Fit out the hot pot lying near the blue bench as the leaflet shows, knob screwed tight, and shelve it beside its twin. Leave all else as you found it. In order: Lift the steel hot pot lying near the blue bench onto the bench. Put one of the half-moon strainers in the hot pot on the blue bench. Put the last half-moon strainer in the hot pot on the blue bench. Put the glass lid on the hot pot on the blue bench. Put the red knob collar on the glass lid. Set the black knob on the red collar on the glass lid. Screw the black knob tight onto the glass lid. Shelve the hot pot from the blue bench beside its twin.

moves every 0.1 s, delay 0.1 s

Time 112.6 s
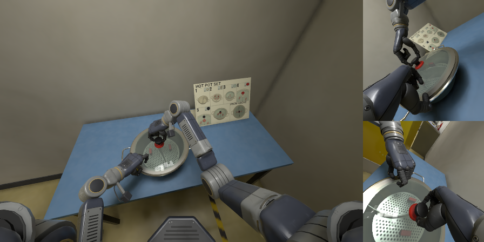C547 R469641343501600499403501525021t515522624i515573625m507544568r490540560l479539555e531622281 L453654315519593532453537420015t518476605i518436608m506457574r490460566l478461559e448630207 E500547

R500500499500554500500m500500497r500501497l500500498 Lt500504501
R500500500500555500500
R500500500500555500500m500500497r500501498l500501498
R500500500500555499500
R500500500500555499500
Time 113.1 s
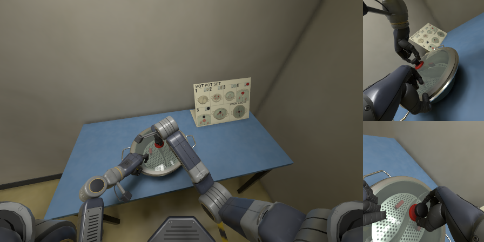C547 R469641343500600498473501596021t515522624i515573625m507544564r490541557l478540552e526626271 L453654315519593532453537420015t518476605i518436608m506457574r490460566l478461559e448630207 E500547

R500500500500555499500m500501499r499501499l500501499
R501499500500556499500
R501499500500556499500
R501500500500554500500t502515497m500501499r500502499
R501499499500550500500t501511498i501490498r500501499
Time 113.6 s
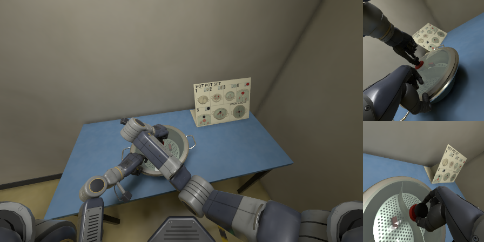C547 R469641343499600500570501572022t514522624i515572625m507545563r490542556l478541551e508612275 L453654315519593532453537420014t518476605i518436608m506457574r490460566l478461559e448630207 E500547

R501499499500534499500t501504500i501497500m500499500r500499500
Rt501499500i500501500m500499501
R502499499499484500500t501498500i500502500
R502500499499461500500t501497500i500503500
R501500499500450500500t500497500i500503500
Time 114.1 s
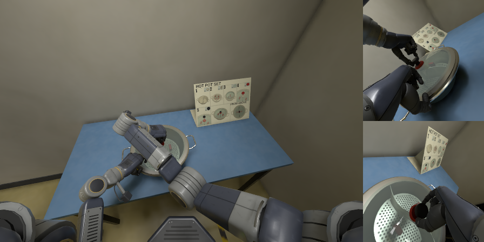C547 R469641343500600499571501571026t515518625i515575625m507544563r490541556l478541551e508612275 L453654315519593532453537420015t518476605i518436608m506457574r490460566l478461559e448630207 E500547

R501500499500446500500i500502500 Lt501504501
R501499499500445500500t500498500m500499504r500499502l500499503
R501499499500445500500i500501500m500500506r500499506
R500499499500445500500m500500506r500499505l501498504
R500500499500446501500m500500506l501499504
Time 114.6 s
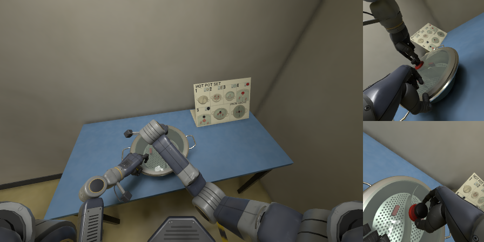C547 R469641343501600499474501597030t515516625i515577625m507544569r490540561l478540555e526626271 L453654315519593532453537420015t518476605i518436608m506457574r490460566l478461559e448630207 E500547

R501500500500446501500m500500505r500500502l501499504
R501499500500445500500r500500502l500500504
R501499500500445500500r500500502l500500502e503487524
R501499500499445501500t500503500i500498500r500500503l500500501
R500499500499444501500t500505500i500495500
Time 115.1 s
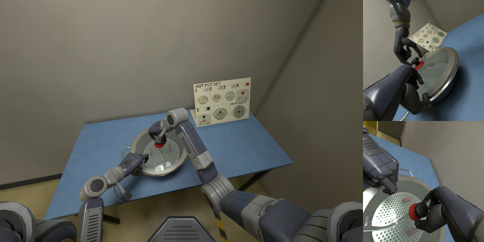C547 R469641343501600500403501526029t515516625i515577625m507544574r490540565l478539559e531622281 L453655315519593532453537420015t519476605i518436608m506457574r490460566l478461559e448630207 E500547

R500499500500446500500t500505500 Lt500504501
R501499499500461500500t500505500i500496500
R501499499499480500500t500501500i500501500
R501499499500493500500t500504499i500495499
Rt500510498i501489498m500500497r500500497l501501498
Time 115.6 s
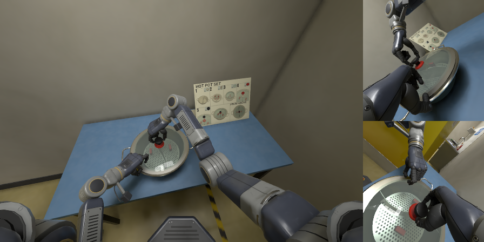C547 R469641343501600500406501467023t515521625i515574625m507544574r490540566l478539559e529611292 L453655315519593532453537420015t518476605i518436608m506457574r490460566l478461559e448630206 E500547

R501499499500500500500t501514497i502485497
Rm500500497r500500497l501500497
Rt500514497i502485497m500500497r500500497l500500498
Rm500500497r500500497l500500498
Rm500500497r500500497l500500498
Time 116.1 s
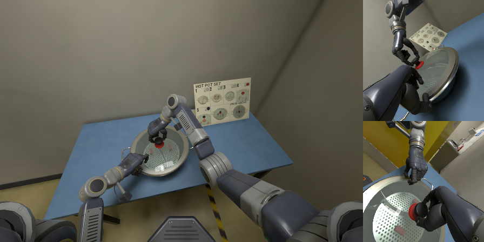C547 R469641343501600500406501467021t515522624i515573625m507544569r490540561l479540556e529611292 L453655315519593532453537420015t518476605i518436608m506457574r490460566l478461559e448630206 E500547

Rt500516497i502484497m500500497r500501497l501501498
R501500499500501501500t501526492i504474492m500500497l500501498
R501500499500502501500t502534488i505466488m500500497r500501498l500501498
R501500499500510501500i505466487r500501498l500501498
R501500499500520500500t504534488i503465487m500501498 Lt499503501
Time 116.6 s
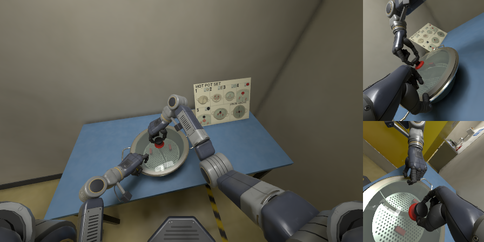C547 R469641343500600500403500474020t513523624i519572626m507544564r490541558l479541552e530613291 L453655315519593532453537420015t518476605i518436608m506457574r490460566l478461559e448630206 E500547

R501500499500525500500i501465486r500501499l500501499
R501500499500526500500t508534487r499501499
R501500499500526500500 Lt500504501
R500500500500526500500
R500500499500526500500
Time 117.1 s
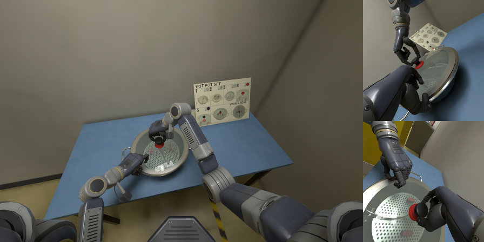C547 R469641343500600500403500523020t513523624i517572625m507545563r490542556l478542551e532622281 L453655315519593532453537420015t517476605i518436608m506457574r490460566l478461559e448630206 E500547

R500500499500525500500 Lt501504501
R500500499500525500500
R500500499500526500500t508535488r500501499
R500500499500526500500
R500500500500526500500
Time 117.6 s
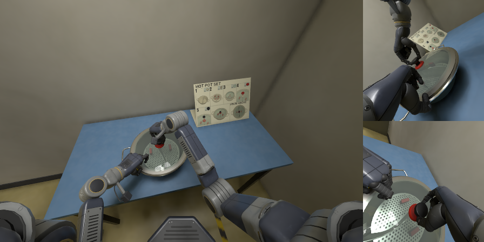C547 R469641343499600500425500566020t513523624i517572625m507545563r490543556l478542551e531626273 L453655315519593532453537420015t518476605i518436608m506457574r490460566l478461559e448630207 E500547

R500500500500526500500 Lt501504501
R500500499500526500500
R500500499500526500500
R500500499500526500500t508536487i503466487
R500500499500526500500 Lt501504501
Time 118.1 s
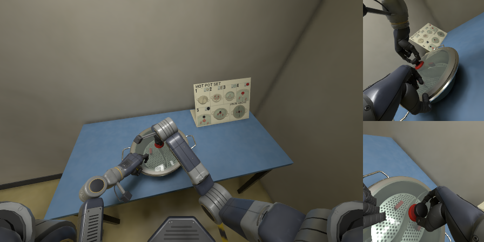C547 R469641343500600500466500594021t514522624i517571625m507545563r490543556l478542551e528627270 L453655315519593532453537420015t518476605i518436608m506457574r490460566l478461559e448630207 E500547

R500500499500526500500
R500500500500526500500
R501500500500526500500 Lt502504501
R501500500500526500500
R501500500500526500500t510536487i503467487
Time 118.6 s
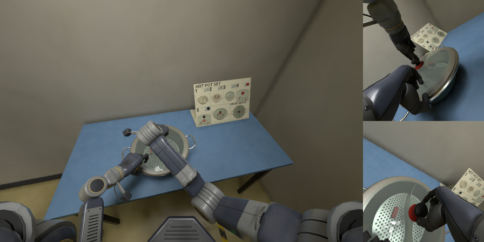C547 R469641343500600500514500599021t513522624i517571625m507545563r490543556l478542551e520623271 L453655315519593532453537420015t518476605i518436608m506457574r490460566l478461559e448630207 E500547

R501500500500526500500
R501500500500526500500
R501500500500521500500
R501500499500513500500 Lt501504501
R502500499500507500500t514536487
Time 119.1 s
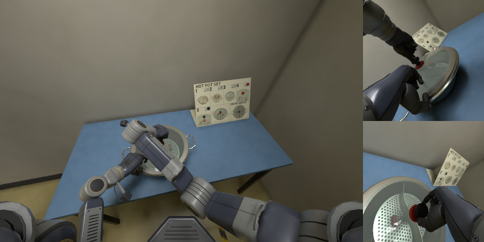C547 R469641343500600500551500586020t510523624i516571625m507545563r490543556l478542551e513617273 L453655315519593532453537420015t518476605i518436608m506457574r490460566l478461559e448630207 E500547

hold
Rt516536486
hold
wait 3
Rt517537486
hold
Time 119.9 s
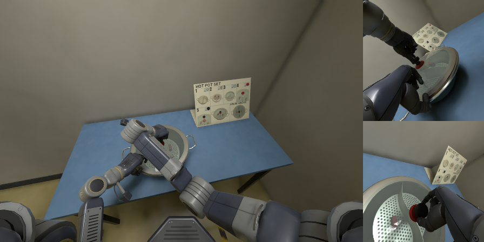C547 R469641343500600500552500585020t511523624i517571625m507545563r490543556l478542551e513617273 L453655315519593532453537420016t518477605i518436608m506457574r490460566l478461559e448630207 E500547

hold
hold
Rt512527492i502476492
R500499500t504508499i500493499
Rt500499500i500501500 Lt500502501
R501498499t500498500i500502500
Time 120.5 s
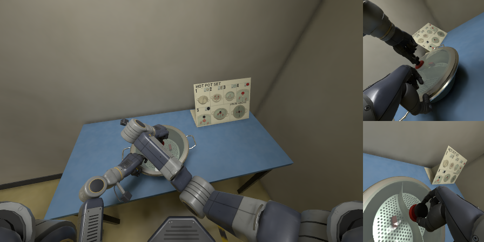C547 R469641343500600500552500585022t511521624i517572625m507545563r490543556l478542551e512617273 L453655315519593532453537420017t518478605i518436608m506457574r490460566l478461559e448630207 E500547

Rt501497500i500503500
R501498499t501496500i500504500m500500501r500500501
Rt502494500i499506500m500499505r500499502l500500503
Rt503497500i499503500m500500506r500498506l501498505
Ri499500500m500500506r500499504l501496504
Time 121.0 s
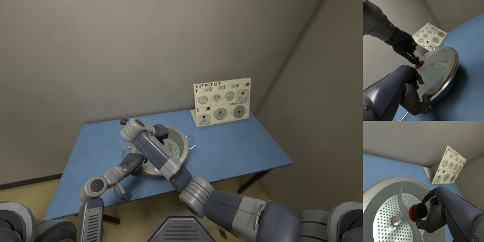C547 R469641343500600500553500585031t513515624i516578626m507544566r490542558l478542553e512617273 L453655315519593532453537420017t518478605i518436608m506457574r490460566l478461559e448630207 E500547

Rm500500505l501498503
Rm500499505r500500502l500499503
Rt500501500l500500502
Rr500500502l500500502
Rr500500502
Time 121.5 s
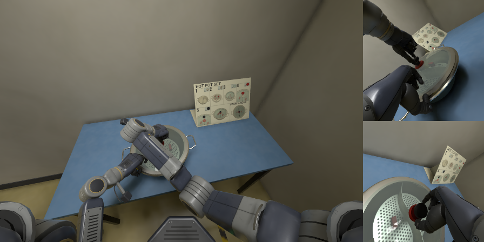C547 R469641343500600500553500585030t515516624i515577625m507543574r490541564l478539559e512617273 L453655315519593532453537420017t518478605i518436608m506457574r490460566l478461559e448630207 E500547

Rr500500502l501500501
Rr500500502
hold
Rr500499501
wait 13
R501495499 L501500499
R501489499 L501496499t500502501
R500483500e493495501 L501490500
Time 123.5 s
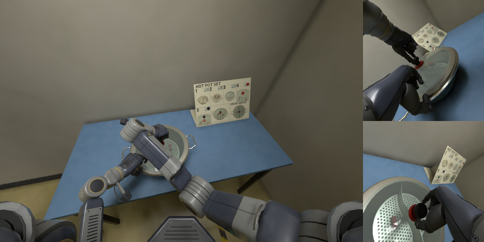C547 R469639343500600500553500585030t515516624i515577625m507543574r490540566l479539559e512616273 L453655315519593532453537420018t518479606i518436608m506457574r490460566l478461559e448630206 E500547

R501479499 L501484500t499496500
R501482498 L501483499t499492500
R501487499 L501484498
R502493499 L501488499t500495500
L500492500
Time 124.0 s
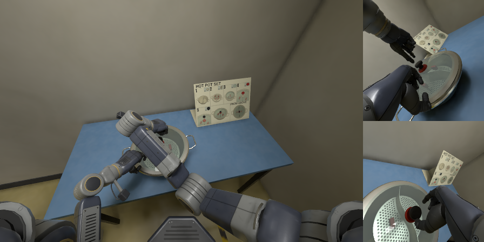C547 R469630343500600500553500585030t515516624i515577625m507543574r490540566l479539559e509613274 L453647315519593532453537420011t517473606i518436608m506457574r490460566l478461559e449631209 E500547

L501496499
L501498499
hold
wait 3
Lt500501501i500498502m500500501
Lt501507509i499490511m500500510r500500503l501501501
